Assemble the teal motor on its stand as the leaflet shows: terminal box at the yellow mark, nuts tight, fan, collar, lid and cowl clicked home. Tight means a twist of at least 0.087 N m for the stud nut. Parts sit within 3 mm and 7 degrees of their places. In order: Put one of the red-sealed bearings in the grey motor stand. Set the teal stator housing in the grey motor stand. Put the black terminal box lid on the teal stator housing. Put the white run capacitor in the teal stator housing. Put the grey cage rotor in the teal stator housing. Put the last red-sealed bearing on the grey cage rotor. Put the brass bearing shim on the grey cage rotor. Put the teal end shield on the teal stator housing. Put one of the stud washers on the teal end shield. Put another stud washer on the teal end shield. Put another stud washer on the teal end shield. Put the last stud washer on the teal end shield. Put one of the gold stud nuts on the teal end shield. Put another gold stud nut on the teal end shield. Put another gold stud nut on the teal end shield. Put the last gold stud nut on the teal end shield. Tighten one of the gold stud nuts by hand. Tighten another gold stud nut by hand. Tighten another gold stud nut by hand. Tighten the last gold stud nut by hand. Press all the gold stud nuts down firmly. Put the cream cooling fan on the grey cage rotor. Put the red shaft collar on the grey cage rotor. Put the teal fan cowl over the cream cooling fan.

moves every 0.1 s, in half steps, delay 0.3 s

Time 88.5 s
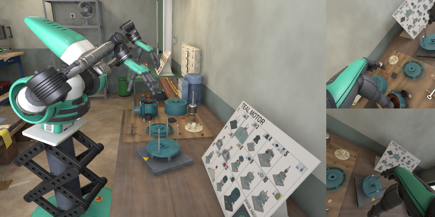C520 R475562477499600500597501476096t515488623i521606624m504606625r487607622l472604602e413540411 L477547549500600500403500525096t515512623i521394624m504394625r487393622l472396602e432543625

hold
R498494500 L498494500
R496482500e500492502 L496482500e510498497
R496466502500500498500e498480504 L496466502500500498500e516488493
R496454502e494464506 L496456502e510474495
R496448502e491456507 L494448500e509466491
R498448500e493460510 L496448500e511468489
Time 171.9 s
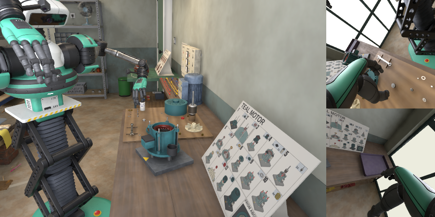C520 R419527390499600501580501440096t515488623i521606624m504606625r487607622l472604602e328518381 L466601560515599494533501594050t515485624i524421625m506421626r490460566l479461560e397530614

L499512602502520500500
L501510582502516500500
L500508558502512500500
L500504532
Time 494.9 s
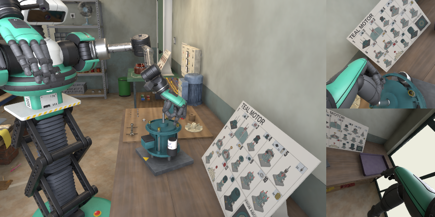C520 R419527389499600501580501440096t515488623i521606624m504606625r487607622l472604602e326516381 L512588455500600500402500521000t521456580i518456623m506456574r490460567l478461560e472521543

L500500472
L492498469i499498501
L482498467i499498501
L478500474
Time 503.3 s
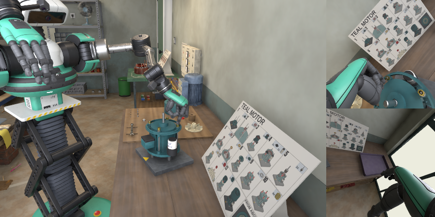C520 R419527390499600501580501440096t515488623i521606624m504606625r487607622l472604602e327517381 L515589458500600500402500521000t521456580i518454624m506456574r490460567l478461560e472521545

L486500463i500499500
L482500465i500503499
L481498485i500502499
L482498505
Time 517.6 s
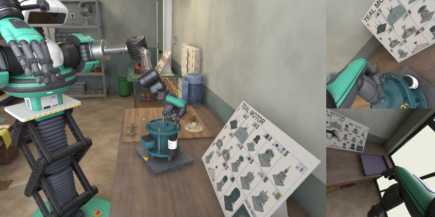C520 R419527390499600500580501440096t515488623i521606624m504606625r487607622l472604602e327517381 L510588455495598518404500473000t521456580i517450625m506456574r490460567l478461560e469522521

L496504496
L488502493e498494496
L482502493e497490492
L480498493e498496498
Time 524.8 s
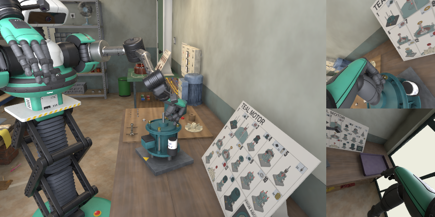C520 R419527390499600501580501440096t515488623i521606624m504606625r487607622l472604602e327517381 L510589455490598516415500448000t521456581i517454624m506456574r490460567l478461560e466523513

L494500496i499496501
L492500495i500499500
L492500495i500502500
L490498493i500501500
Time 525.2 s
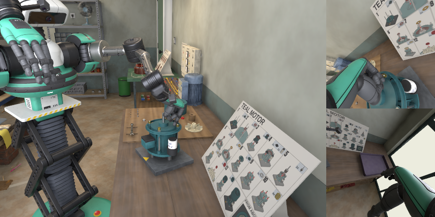C520 R419527390499600501580501440096t515488623i521606624m504606625r487607622l472604602e327517381 L509589454490598516415500447000t521456580i517449626m506456574r490460567l478461560e466523512

L486498493i500502500
L487496489i501504499
L495492486
L501492492
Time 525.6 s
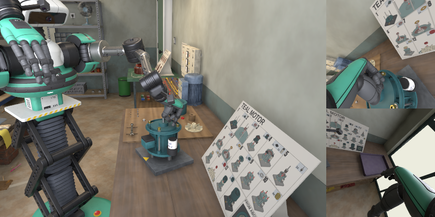C520 R419527390499600501580501440096t515488623i521606624m504606625r487607622l472604602e327517381 L507589453490598516415500447000t521456580i517448626m506456574r490460567l478461560e466524511

L501496508
L503498516
hold
hold
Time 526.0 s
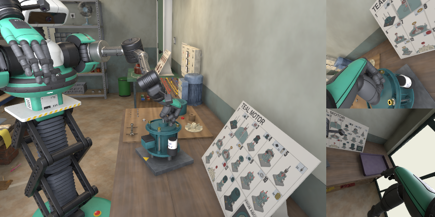C520 R419527389499600501580501440096t515488623i521606624m504606625r487607622l472604602e327517381 L506587450490598516415500447000t521456580i517452625m506456574r490460567l478461560e465523510

L500498500
hold
L509502491
L526506476
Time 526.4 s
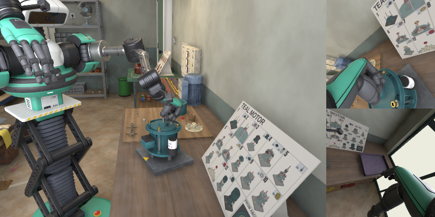C520 R419527390499600500580501440096t515488623i521606624m504606625r487607622l472604602e327517381 L506587452490598516415500447000t521456580i518452625m506456574r490460567l478461560e466523512

L536508478
L538506499
L525504522
L499502538e519486541
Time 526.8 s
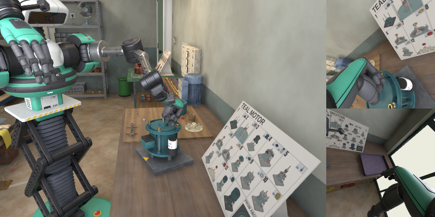C520 R419527390499600500580501440096t515488623i521606624m504606625r487607622l472604602e327517381 L509588450490598516415500447000t521456580i518452625m506456574r490460567l478461560e464525508

L486500533e517484541
L484500527e508488525
Li498498501e503494512
hold
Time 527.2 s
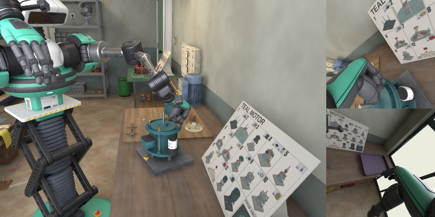C520 R419527389499600501580501440096t515488623i521606624m504606625r487607622l472604602e327517381 L514589452491598515415500448000t521456580i518453624m506456574r490460567l478461560e465525510

Li498498501
Li498497501
hold
Li497497501
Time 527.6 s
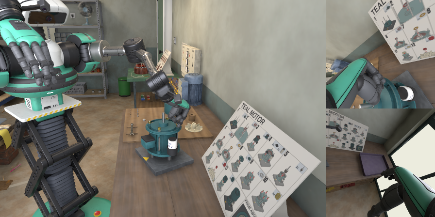C520 R420528388499600501580501440096t515488623i521606624m504606625r487607622l472604602e327517381 L514589452491599515414500448000t521456580i518453624m506456574r490460567l478461560e466523511

L480500525i497496501
L473500520
L471498520
hold
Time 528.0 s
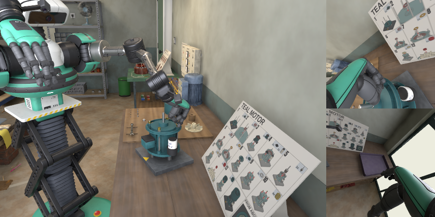C520 R420528388499600501580502440096t515488623i521606624m504606625r487607622l472604602e327517381 L514589451492599514414500448000t521456580i518453624m506456574r490460567l478461560e466523511

L476500526i497500500
Li497500500
Li497501499
Li498503499
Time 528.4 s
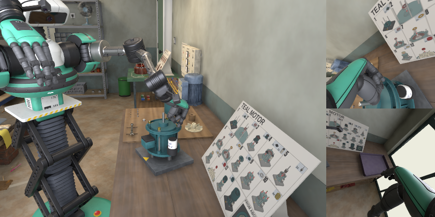C520 R420528388499600501580502440096t515488623i521606624m504606625r487607622l472604602e327517381 L513589451492599514414500448000t521456580i517448626m506456574r490460567l478461560e466523511

L476502526i498505498
L468500522i499508497
L463500518i498507498
L457500515i499510497
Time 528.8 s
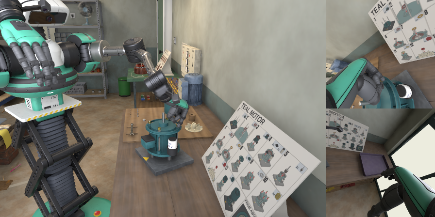C520 R420528388499600501580502440096t515488623i521606624m504606625r487607622l472604602e327517381 L513589450492599514414500449000t521456580i517447626m506456574r490460567l478461560e466523511

L459498513i499513496
L465494510i500517495
L471492514i500519495
L474492526i501521494
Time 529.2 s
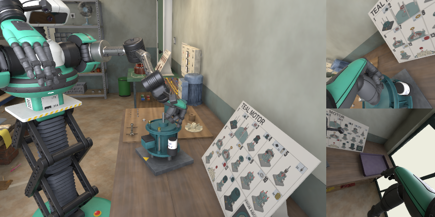C520 R421528388499600501580502440096t515488623i521606624m504606625r487607622l472604602e327517381 L511588449493599514414501449000t521456580i516439628m506456574r490460567l478461560e465523511

L493490522i500503499
hold
L506504498i500498501
Li500498501
